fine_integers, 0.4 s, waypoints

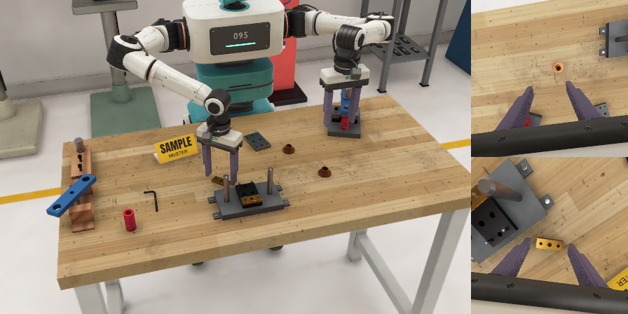R 483 -148 28, 0 0 -100, -68 -74 0, 78. L 510 210 188, 0 0 -100, 2 -100 0, 68. Base. Camera 1651 -368 976, -78 18 -59, 23 97 -1
48306,-14784,2837,-29256,11414,-13,7814,50971,20971,18773,-31378,-265,14,6762,0,0,0

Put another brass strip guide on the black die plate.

48262,-14738,1390,-29279,11332,-18,7814,50971,20976,18767,-31380,-267,16,6762,6,2,1
